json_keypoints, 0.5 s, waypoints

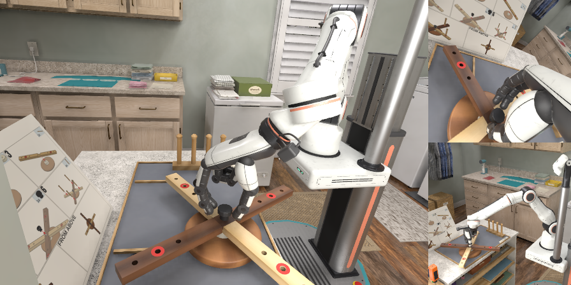R 552 429 98, -1 -1 -100, 85 -53 0, 40, tips 21 36 176, 33 97 178, 9 97 178, -14 57 94, -31 56 84. Camera 671 879 448, -17 -91 -39, -98 16 6
{"arm": {"points": [553.6, 430.3, 218.0, 527.0, 445.3, 98.1, 577.9, 413.5, 97.9], "thumb": [21.3, 35.9, 176.3], "index": [33.3, 97.2, 177.6], "middle": [9.4, 97.5, 178.0], "ring": [-14.0, 57.3, 94.0], "little": [-30.6, 55.7, 84.4]}}

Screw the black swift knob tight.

{"arm": {"points": [549.3, 429.5, 219.4, 520.3, 421.8, 99.4, 578.5, 436.7, 99.4], "thumb": [21.2, 36.1, 176.3], "index": [33.2, 97.8, 177.6], "middle": [9.4, 98.0, 178.1], "ring": [-14.1, 57.4, 93.3], "little": [-30.1, 55.3, 83.9]}}
